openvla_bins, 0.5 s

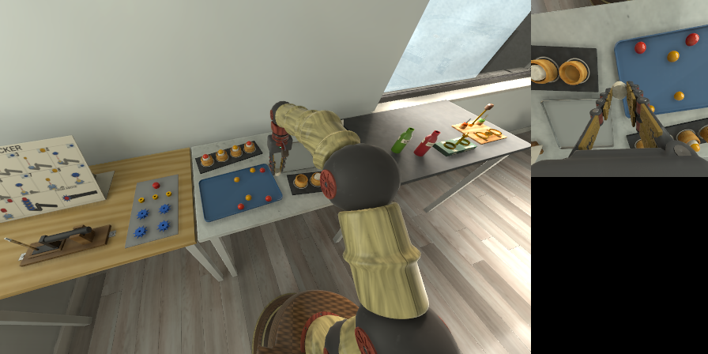R 54 -40 840, -2 64 77, -97 16 -16, 29. Base. Camera 728, 0 -64 -77

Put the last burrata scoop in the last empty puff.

213 131 134 128 131 133 52 128 128 128
